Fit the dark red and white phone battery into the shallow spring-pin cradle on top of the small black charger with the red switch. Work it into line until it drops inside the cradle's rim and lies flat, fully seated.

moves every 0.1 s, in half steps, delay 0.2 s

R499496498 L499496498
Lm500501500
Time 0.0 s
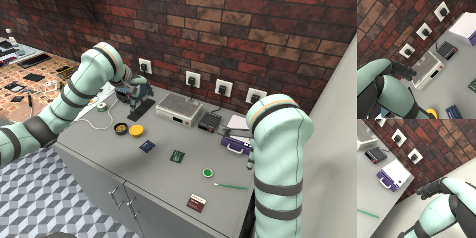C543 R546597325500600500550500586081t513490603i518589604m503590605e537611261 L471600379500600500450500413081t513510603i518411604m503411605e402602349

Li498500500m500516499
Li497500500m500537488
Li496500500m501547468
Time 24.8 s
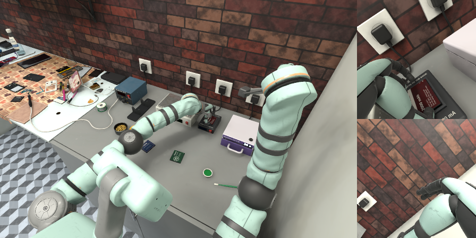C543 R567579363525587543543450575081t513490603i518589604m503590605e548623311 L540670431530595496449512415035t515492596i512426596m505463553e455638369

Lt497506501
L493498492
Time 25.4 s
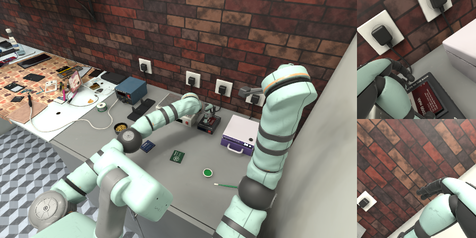C543 R568579363525587543543450575081t513490603i518589604m503590605e548623311 L540669431530595496449512415040t512497597i512426596m505463553e454637369

L473440476t501497499m500500505
L470438470m500500505
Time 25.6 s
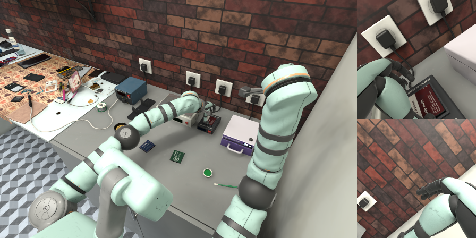C543 R568579363525587543543450575081t513490603i518589604m503590605e548623311 L539665430530595496449513415041t511498596i512426596m505463553e452635371

L467442468500500500500m500500505
L464448467m500500505
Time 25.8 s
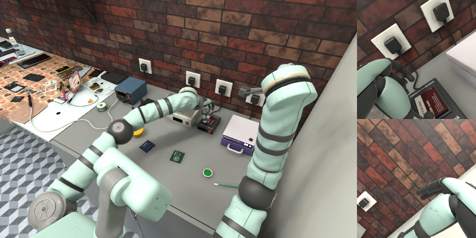C543 R567579363525586543543450575081t513490603i518589604m503590605e548623311 L537658427530595497449513415039t512496596i512426596m505463557e447629373

L465454469
L470462473m500500502
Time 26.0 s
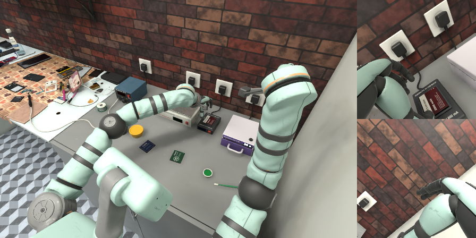C543 R567579363525587543543450575081t513490603i518589604m503590605e548623311 L533652424530595497450513415038t512495595i512426596m505463560e441624375

L478472480
L485482485
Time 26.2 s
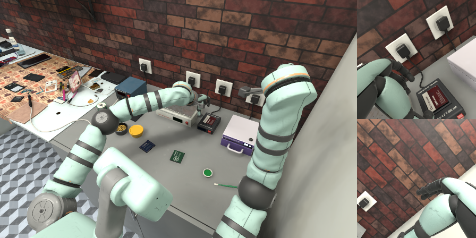C543 R567579363525587543543450575081t513490603i518589604m503590605e548623311 L530648421531595497450514415038t512495595i512426596m505463562e435619376

L491488491
hold
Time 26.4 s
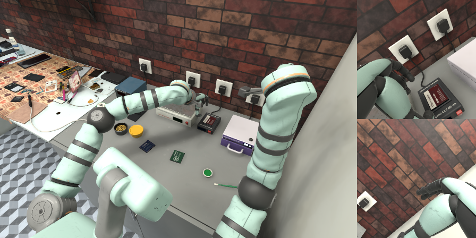C543 R567579363525587543543450575081t513490603i518589604m503590605e548623311 L528645419530595497450513415038t512495595i512426596m505463562e432617376

hold
hold
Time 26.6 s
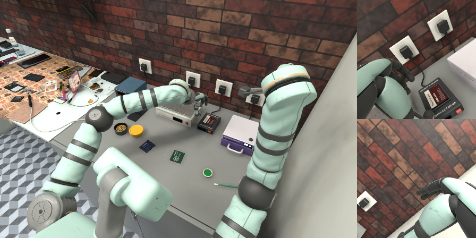C543 R567579363525587543543450575081t513490603i518589604m503590605e548623311 L527644419530595497450513415038t512495595i512426596m505463562e431616376

hold
hold
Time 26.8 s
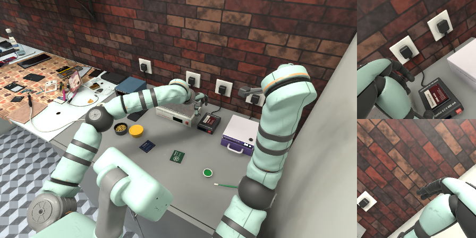C543 R567579363525587543543450575081t513490603i518589604m503590605e548623311 L527645419530595497449513415038t512495595i512426596m505463562e431616376

L498498496
hold
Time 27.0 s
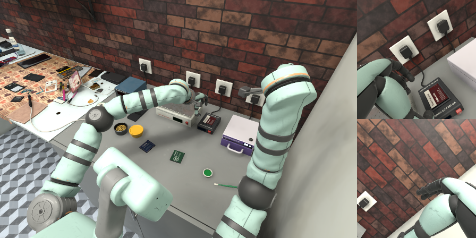C543 R567579363525587543543450575081t513490603i518589604m503590605e548623311 L527645419530595497449513415038t512495595i512426596m505463562e431616376

L498496496
hold
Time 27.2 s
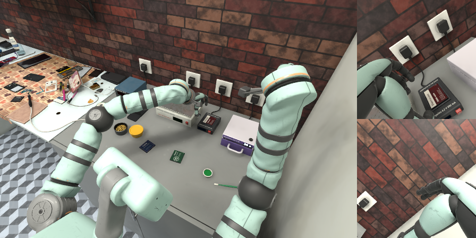C543 R567579363525587543543450575081t513490603i518589604m503590605e548623311 L527645419530595497449513415038t512495595i512426596m505463562e431616376

hold
hold
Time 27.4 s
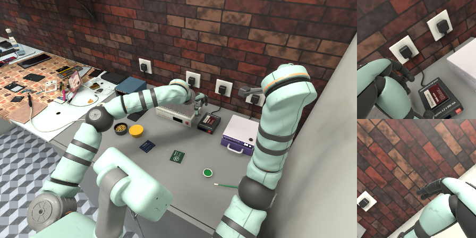C543 R567579363525587543543450575081t513490603i518589604m503590605e548623311 L527645419530595497449513415038t512495595i512426596m505463562e431616376

done
